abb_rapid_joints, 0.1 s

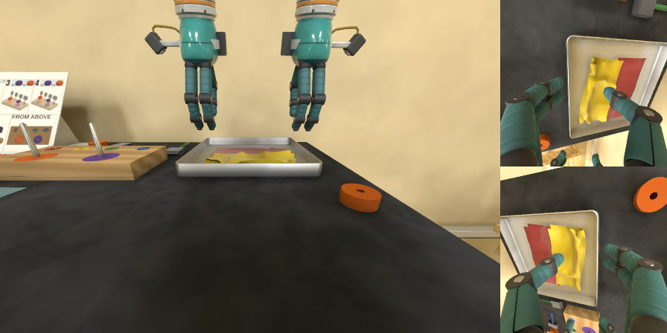R joints 107 54 -63 103 81 -94 -108, 544 -97 134, 26 0 -97, -97 0 -26, 59, tips 0 -39 145, 12 38 146, -12 37 147. L joints 110 52 -67 101 -98 94 73, 546 84 135, 26 2 -97, 97 0 26, 59, tips 0 39 145, 12 -37 146, -12 -37 146. Torso joints 405. Base. Head 0 20. Camera 192 0 153, 94 0 -34, 0 -100 0
T_ROB_R: MoveAbsJ [107.0,53.7,-62.8,102.8,81.3,-94.4,-108.4], vmax, fine, tool0;
T_ROB_R: g_MoveTo 59.2;
T_ROB_R: Set_thumb [0.0,-38.7,145.5];
T_ROB_R: Set_index [11.5,37.7,146.5];
T_ROB_R: Set_middle [-11.5,37.4,146.5];
T_ROB_L: MoveAbsJ [110.5,51.8,-66.6,101.0,-97.9,93.5,73.0], vmax, fine, tool0;
T_ROB_L: g_MoveTo 58.9;
T_ROB_L: Set_thumb [0.0,38.7,145.2];
T_ROB_L: Set_index [11.5,-37.2,146.4];
T_ROB_L: Set_middle [-11.5,-37.4,146.2];
Set_torso [404.7];
Set_base [0.0,0.0,0.0];
Set_head [0.0,20.1];

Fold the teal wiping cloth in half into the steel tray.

T_ROB_R: MoveAbsJ [106.5,53.8,-62.6,104.0,82.4,-95.0,-107.3], vmax, fine, tool0;
T_ROB_R: g_MoveTo 59.6;
T_ROB_R: Set_thumb [0.0,-39.6,145.7];
T_ROB_R: Set_index [11.5,38.0,146.5];
T_ROB_R: Set_middle [-11.5,37.7,146.5];
T_ROB_L: MoveAbsJ [109.9,52.1,-66.4,102.4,-96.7,93.9,73.5], vmax, fine, tool0;
T_ROB_L: g_MoveTo 59.1;
T_ROB_L: Set_thumb [0.0,39.1,145.2];
T_ROB_L: Set_index [11.5,-37.5,146.4];
T_ROB_L: Set_middle [-11.5,-37.7,146.2];
Set_base [-0.1,0.0,0.0];
